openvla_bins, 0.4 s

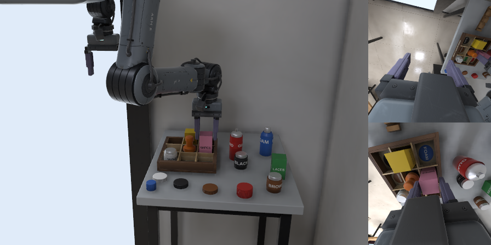R 73 42 1205, 0 93 36, 100 4 -9, 48. L -259 -169 1204, 0 94 35, 99 4 -10, 94. Base. Camera 555, 0 -94 -35

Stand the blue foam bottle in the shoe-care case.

131 109 121 128 131 129 159 128 128 128 128 128 128 255 128 128 128
